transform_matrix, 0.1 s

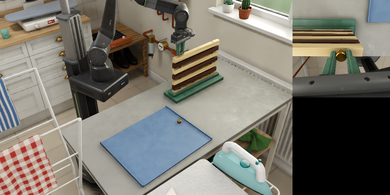R 510 191 300, 0 0 -100, -23 -97 0, 21. Base. Camera 1261 -1156 1146, -48 64 -60, 82 57 -4
matrix: 0.973 -0.229 0.001 0.510 -0.229 -0.973 0.001 0.191 0.001 -0.002 -1.000 0.300; gripper: 0.021
base: 0.000 0.000 0.000

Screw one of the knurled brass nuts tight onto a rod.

matrix: 0.746 -0.666 0.001 0.510 -0.666 -0.746 0.000 0.190 0.001 -0.001 -1.000 0.298; gripper: 0.000
